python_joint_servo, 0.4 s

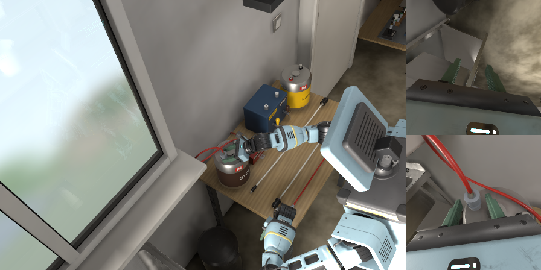R joints 94 -3 -64 56 33 -47 30, 734 103 1047, 75 42 -50, 49 -87 1, 53. L joints 82 53 -88 127 46 -105 -13, 385 302 851, 18 42 -89, -98 -1 -20, 56. Torso joints 454. Base. Camera 14 866 2525, 47 -42 -78, -79 -59 -16
right.servo_j([1.635, -0.052, -1.114, 0.970, 0.584, -0.813, 0.529])
right.gripper.move(0.053)
left.servo_j([1.429, 0.931, -1.540, 2.217, 0.807, -1.828, -0.234])
left.gripper.move(0.056)
torso.move(0.454)
base.move(0.000, 0.000, 0.000)

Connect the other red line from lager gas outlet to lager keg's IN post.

right.servo_j([1.609, 0.185, -1.128, 1.415, 0.675, -1.099, 0.515])
left.servo_j([1.427, 0.930, -1.541, 2.213, 0.805, -1.825, -0.235])
